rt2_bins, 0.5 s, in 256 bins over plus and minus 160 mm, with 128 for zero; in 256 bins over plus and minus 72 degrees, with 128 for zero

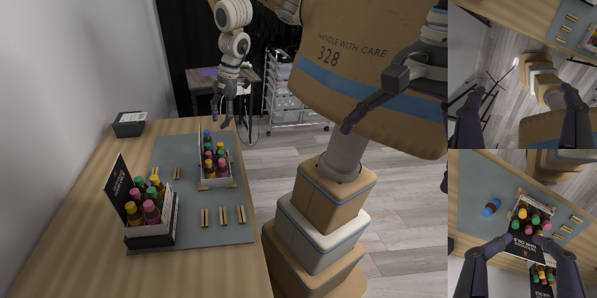R 301 -263 207, 26 -1 -97, -2 100 -1, 33, tips 0 -25 146, 0 25 146. L 242 192 376, 0 0 -100, 0 -100 0, 126, tips 0 75 146, 0 -74 147. Base. Camera 564 300 591, -34 -70 -63, -88 47 -4

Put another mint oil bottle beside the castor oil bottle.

1 128 128 128 128 128 128 187 128 128 128 128 128 128 128 128 128 128 128 128 0 128 128 128 128 128 128 128 128 128
